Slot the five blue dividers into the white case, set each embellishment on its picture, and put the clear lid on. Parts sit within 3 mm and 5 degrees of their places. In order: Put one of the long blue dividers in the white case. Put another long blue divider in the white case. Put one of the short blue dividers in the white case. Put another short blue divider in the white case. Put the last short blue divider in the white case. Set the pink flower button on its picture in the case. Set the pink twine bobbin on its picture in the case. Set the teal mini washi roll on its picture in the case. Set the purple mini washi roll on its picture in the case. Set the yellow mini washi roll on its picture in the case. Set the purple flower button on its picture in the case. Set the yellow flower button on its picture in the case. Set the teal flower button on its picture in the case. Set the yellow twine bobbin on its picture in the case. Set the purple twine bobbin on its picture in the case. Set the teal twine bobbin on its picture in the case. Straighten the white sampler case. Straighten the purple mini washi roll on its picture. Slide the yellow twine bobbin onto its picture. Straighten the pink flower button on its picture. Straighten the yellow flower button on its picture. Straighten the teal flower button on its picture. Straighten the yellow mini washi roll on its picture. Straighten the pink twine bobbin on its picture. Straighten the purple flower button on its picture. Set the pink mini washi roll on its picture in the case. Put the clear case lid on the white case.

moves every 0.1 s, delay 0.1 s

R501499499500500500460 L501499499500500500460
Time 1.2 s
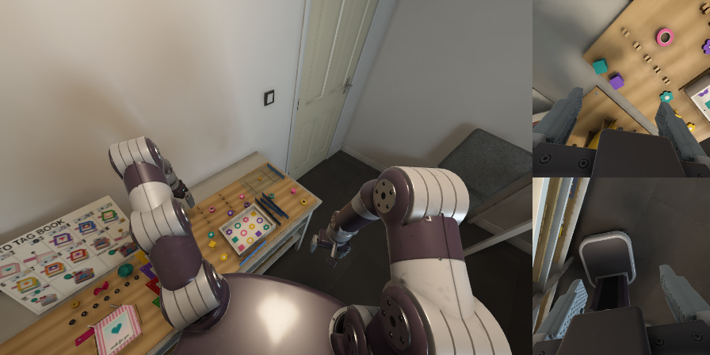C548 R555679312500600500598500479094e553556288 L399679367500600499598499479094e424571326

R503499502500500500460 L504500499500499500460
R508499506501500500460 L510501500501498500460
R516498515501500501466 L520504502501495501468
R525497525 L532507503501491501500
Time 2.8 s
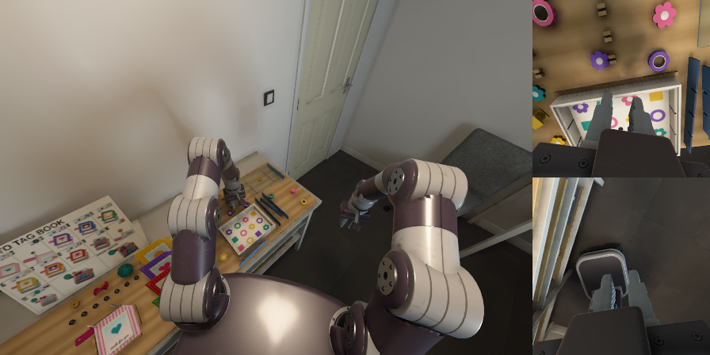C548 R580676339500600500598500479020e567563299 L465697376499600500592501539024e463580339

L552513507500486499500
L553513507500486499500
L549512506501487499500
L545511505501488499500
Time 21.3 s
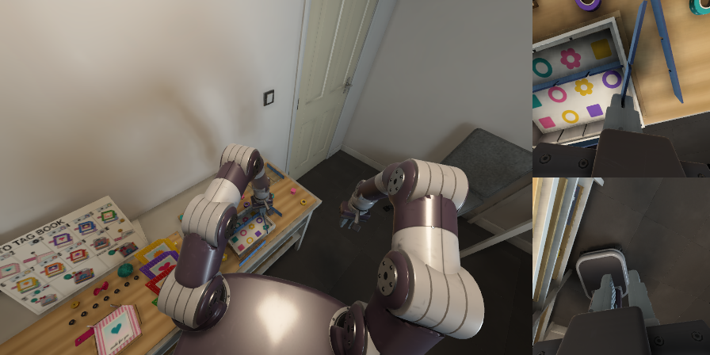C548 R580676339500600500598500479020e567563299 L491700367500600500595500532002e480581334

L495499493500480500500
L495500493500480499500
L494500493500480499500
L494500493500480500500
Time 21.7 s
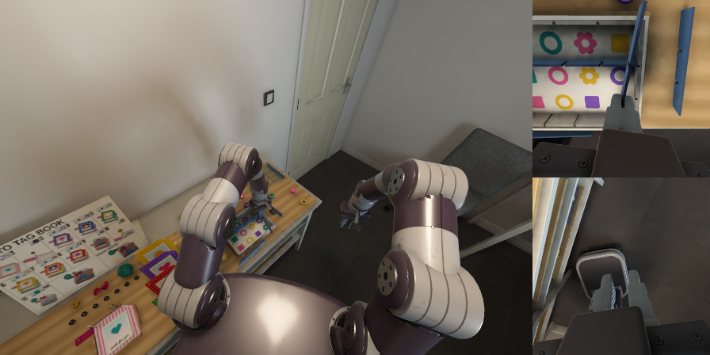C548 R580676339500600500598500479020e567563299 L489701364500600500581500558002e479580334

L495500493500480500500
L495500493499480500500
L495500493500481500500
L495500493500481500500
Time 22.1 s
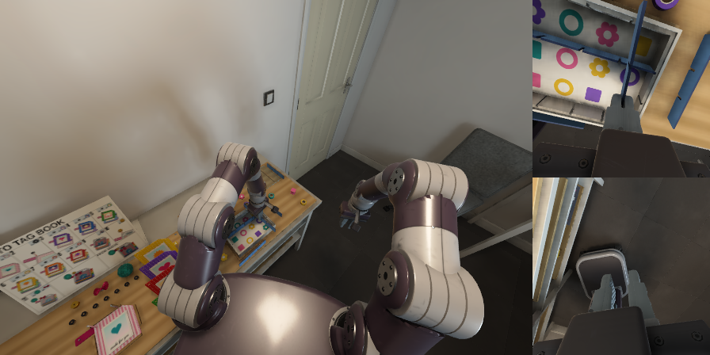C548 R580676339500600500598500479020e567563299 L487701362500600500564500577002e479580334

L495499493500480500500
L495499493500480500500
L495500493500481500500
L495500493500481500500
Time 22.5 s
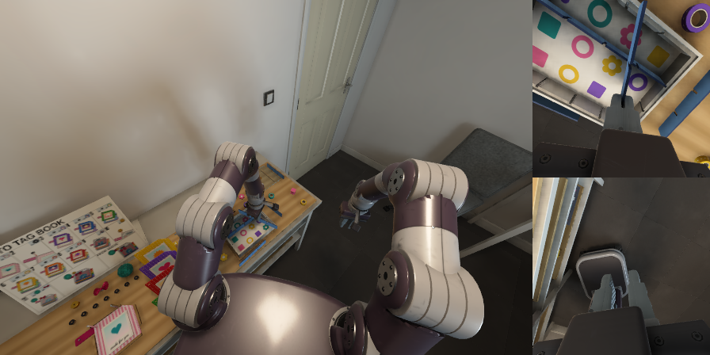C548 R580676339500600500598500479020e567563299 L486701359500600500539500592002e478579333

L495500493500480500500
L495500493500480499500
L495500493500481499500
L494500493500480500500
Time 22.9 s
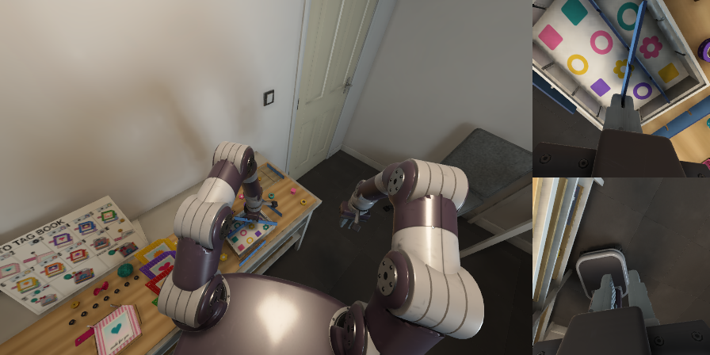C548 R580676339500600500598500479020e567563299 L483701356500600500507500600002e476578333

L494500493500480500500
L495499493500480500500
L495499493500481500500
L495500493500481500500
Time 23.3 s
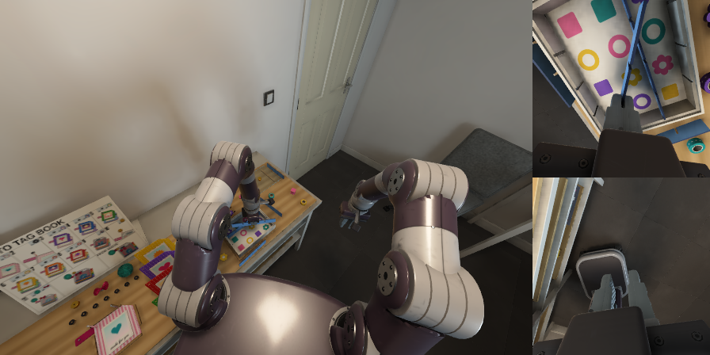C548 R580676339500600500598500479020e567563299 L481702354500600500478500598002e475578332

L495500493500480500500
L495500493500480500500
L495500493500480500500
L495500493500482500500
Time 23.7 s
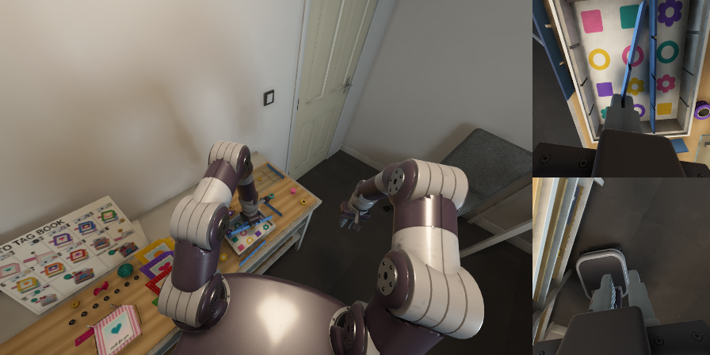C548 R580676339500600500598500479020e567563299 L480702352500600500454500589002e475577332

L496500494500484500500
L496499495500489500500
L496499495500494500500
L497500496500497500500
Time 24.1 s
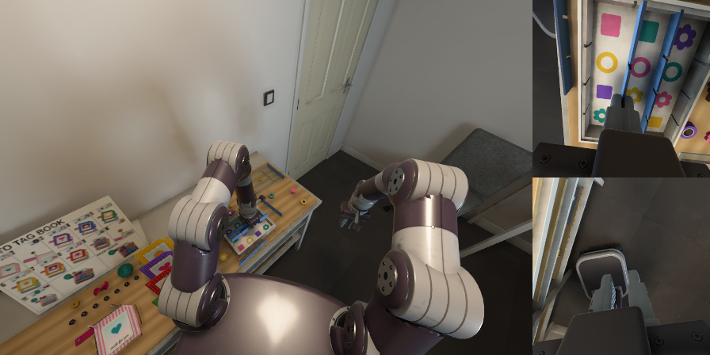C548 R580676339500600500598500479020e567563299 L478702349500600500435500576002e474577332

hold
hold
L500499499
hold
L500504499
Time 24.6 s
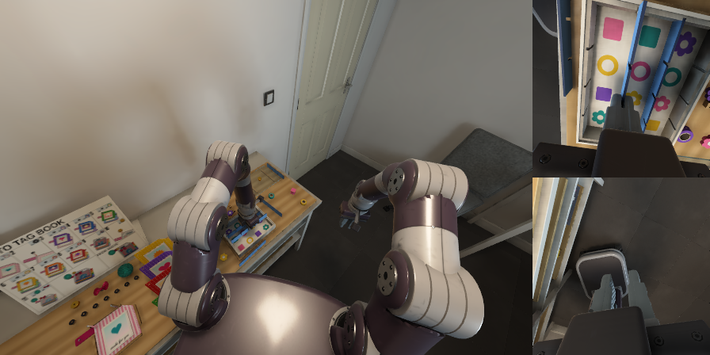C548 R580676339500600500598500479020e567563299 L477702349500600500433500574002e473577332

L500508499499500499500
L500508499
L500506499
L499503500
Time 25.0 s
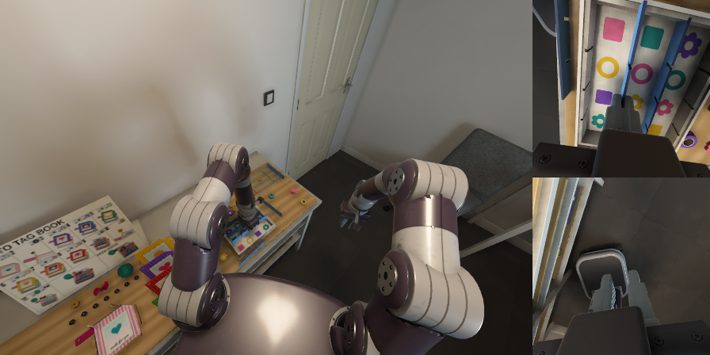C548 R580676339500600500598500479020e567563299 L477706348501600499433501574002e473580333

L498501501
L497500502
L497500502
hold
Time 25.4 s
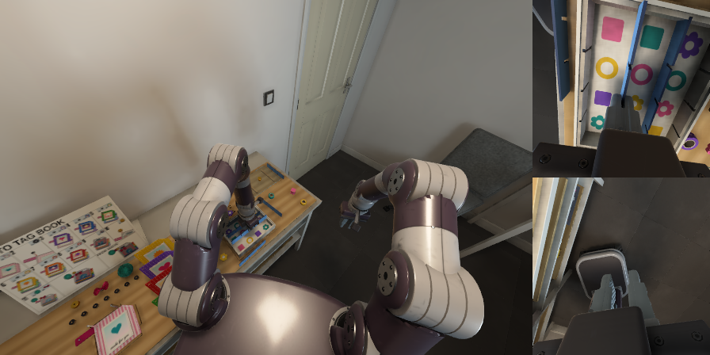C548 R580676339500600500598500479020e567563299 L477706349501600498433502575002e472581334

R499499500 L498500502
L499501501
L500501500
L500501499
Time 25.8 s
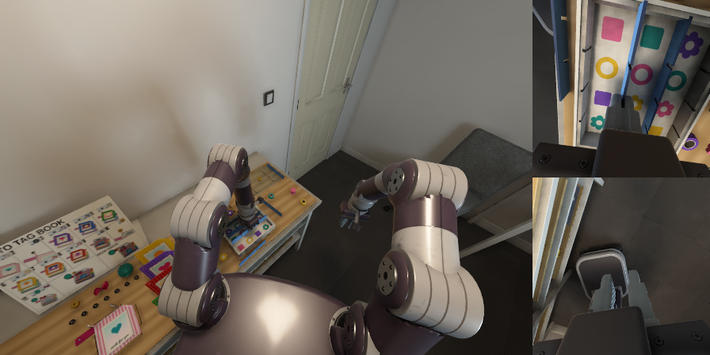C548 R580676339500600500598500479020e567563300 L477706349501600498433502574002e473581334

L499501498
L499501498
L500501499
L500501499
